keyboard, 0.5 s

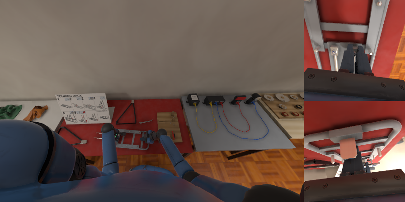R -84 878 280, -70 71 6, -8 0 -100, 0. L -295 865 276, 0 100 1, -21 1 -98, 10. Base. Camera 902, 0 78 62, 100 0 0

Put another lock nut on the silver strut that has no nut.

L> a6 s6 e62 x10
